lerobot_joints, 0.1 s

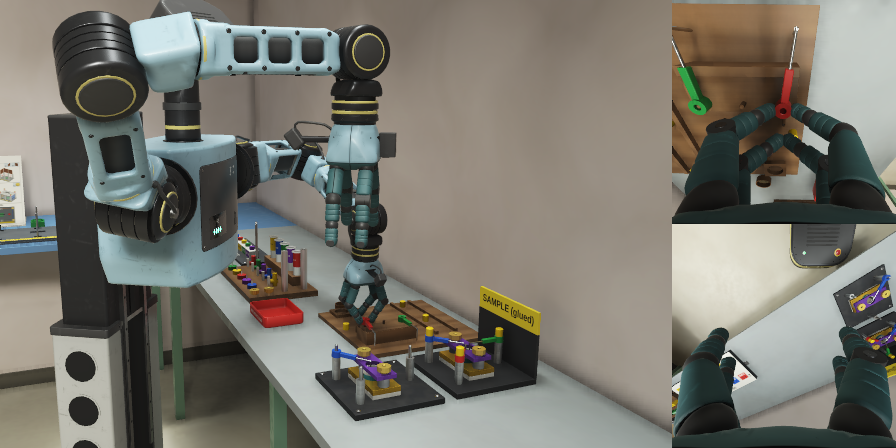R joints -10 132 31 109 -45 90 125, 389 -271 381, 0 0 -100, 0 100 0, 112, tips 19 -66 131, 19 66 131, -19 66 131, -19 -66 131. L joints 95 79 -119 130 -106 77 -94, 331 308 60, -5 9 -99, -85 -53 0, 12, tips 19 13 130, 19 -15 131, -19 -6 128, -19 5 128. Torso joints 664. Base. Camera 509 -1156 566, -16 97 -20, 99 16 1
{"right_j1.pos": -9.7, "right_j2.pos": 132.3, "right_j3.pos": 31.4, "right_j4.pos": 109.1, "right_j5.pos": -45.2, "right_j6.pos": 90.4, "right_j7.pos": 125.0, "right_grip.pos": 100, "right_thumb_x.pos": 18.6, "right_thumb_y.pos": -65.9, "right_thumb_z.pos": 131.2, "right_index_x.pos": 18.6, "right_index_y.pos": 65.7, "right_index_z.pos": 131.2, "right_middle_x.pos": -18.6, "right_middle_y.pos": 65.7, "right_middle_z.pos": 131.2, "right_ring_x.pos": -18.6, "right_ring_y.pos": -65.7, "right_ring_z.pos": 131.2, "left_j1.pos": 95.3, "left_j2.pos": 78.9, "left_j3.pos": -119.1, "left_j4.pos": 129.9, "left_j5.pos": -105.9, "left_j6.pos": 77.1, "left_j7.pos": -94.3, "left_grip.pos": 11, "left_thumb_x.pos": 18.7, "left_thumb_y.pos": 13.2, "left_thumb_z.pos": 130.4, "left_index_x.pos": 18.6, "left_index_y.pos": -15.2, "left_index_z.pos": 130.7, "left_middle_x.pos": -18.6, "left_middle_y.pos": -6.5, "left_middle_z.pos": 128.0, "left_ring_x.pos": -18.6, "left_ring_y.pos": 5.3, "left_ring_z.pos": 128.1, "t1.pos": 663.6, "forward.pos": 0.0, "left.pos": 0.0, "turn_left.pos": 0.0}

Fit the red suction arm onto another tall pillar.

{"right_j1.pos": -9.8, "right_j2.pos": 132.3, "right_j3.pos": 31.4, "right_j4.pos": 109.0, "right_j5.pos": -45.2, "right_j6.pos": 90.3, "right_j7.pos": 124.9, "right_grip.pos": 100, "right_thumb_x.pos": 18.6, "right_thumb_y.pos": -65.8, "right_thumb_z.pos": 131.2, "right_index_x.pos": 18.6, "right_index_y.pos": 65.7, "right_index_z.pos": 131.2, "right_middle_x.pos": -18.6, "right_middle_y.pos": 65.7, "right_middle_z.pos": 131.2, "right_ring_x.pos": -18.6, "right_ring_y.pos": -65.7, "right_ring_z.pos": 131.2, "left_j1.pos": 95.9, "left_j2.pos": 74.8, "left_j3.pos": -117.4, "left_j4.pos": 130.2, "left_j5.pos": -102.7, "left_j6.pos": 78.5, "left_j7.pos": -82.2, "left_grip.pos": 0, "left_thumb_x.pos": 18.8, "left_thumb_y.pos": 3.6, "left_thumb_z.pos": 126.6, "left_index_x.pos": 18.6, "left_index_y.pos": 1.1, "left_index_z.pos": 123.8, "left_middle_x.pos": -18.6, "left_middle_y.pos": 1.9, "left_middle_z.pos": 124.0, "left_ring_x.pos": -18.6, "left_ring_y.pos": -3.4, "left_ring_z.pos": 123.8, "t1.pos": 663.7, "forward.pos": -0.3, "left.pos": 0.1, "turn_left.pos": 0.0}
